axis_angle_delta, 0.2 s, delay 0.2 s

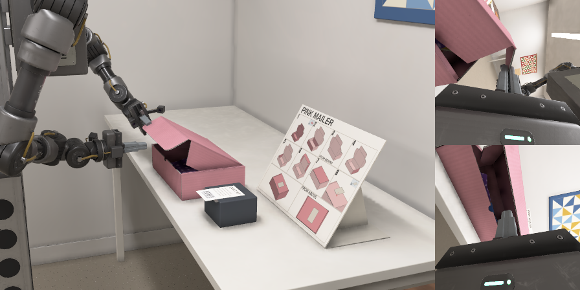R 302 -12 915, 99 15 -3, 3 0 100, 0. L 356 129 945, 3 -100 0, -42 -1 91, 2. Base. Camera -32 -1623 1412, 33 90 -29, 94 -34 1

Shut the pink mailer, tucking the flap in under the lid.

right position: 0.0 0.0 0.0
left position: 0.7 0.0 -1.1; rotation: 0.02 -1.00 0.00 14.9; gripper: 0.3
base: 0.0 0.0 0.0
